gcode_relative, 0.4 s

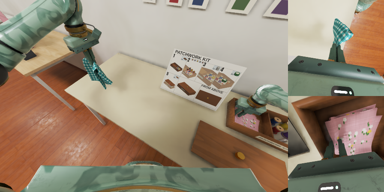R 425 -596 32, -2 -3 -100, -51 -86 4, 15. L 543 252 325, 0 1 -100, -84 54 0, 2. Base. Head 1 53. Camera 137 0 594, 60 1 -80, 1 -100 0

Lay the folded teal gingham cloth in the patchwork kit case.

T1 G91 G1 X2.5 Y17.1 Z58.7 A0.9 B-0.4 C0.8 S15.4
T2 G91 G1 X-5.8 Y0.1 Z9.1 A-0.4 B0.1 C-0.1 S0.0
